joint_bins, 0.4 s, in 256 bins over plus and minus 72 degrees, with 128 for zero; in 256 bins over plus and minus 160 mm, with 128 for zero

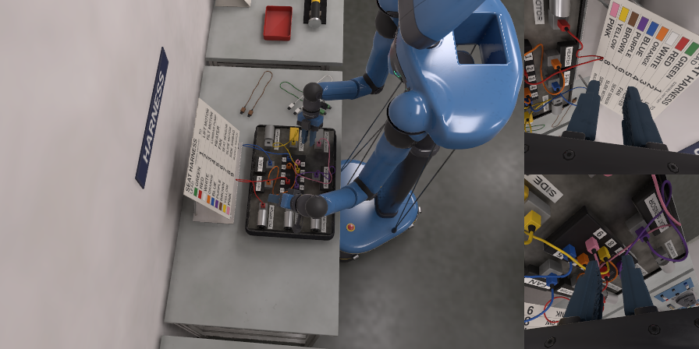R joints -27 -5 126 26 -103 -23, 353 31 232, 4 50 -87, -87 45 21, 24. L joints 37 7 128 46 -108 -106, 482 333 352, 62 -38 -68, 76 8 65, 28. Torso joints 845. Base. Camera 442 952 1986, 5 -40 -91, -100 -3 -4

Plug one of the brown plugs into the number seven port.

156 133 118 137 124 167 92 128 128 128 128 128 128 75 128 128 128 128
